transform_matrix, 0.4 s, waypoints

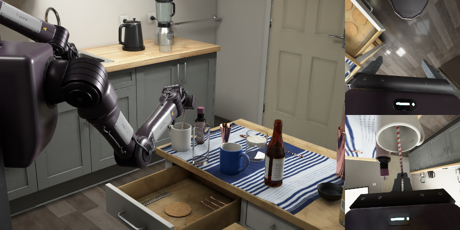R 738 -445 300, 85 -16 -51, 19 98 0, 5. L 510 -48 349, 0 0 -100, 0 100 0, 110. Camera -965 -513 882, 94 6 -34, 7 -100 1
right matrix: -0.496 0.188 0.848 0.738 0.096 0.982 -0.161 -0.445 -0.863 0.001 -0.505 0.300; gripper: 0.005
left matrix: -1.000 0.001 -0.002 0.510 0.001 1.000 0.002 -0.048 0.002 0.002 -1.000 0.349; gripper: 0.110

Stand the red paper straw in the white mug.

right matrix: -0.501 0.188 0.845 0.739 0.097 0.982 -0.162 -0.446 -0.860 0.001 -0.510 0.291; gripper: 0.006
left matrix: -1.000 0.001 -0.001 0.510 0.001 1.000 0.001 -0.048 0.001 0.001 -1.000 0.349
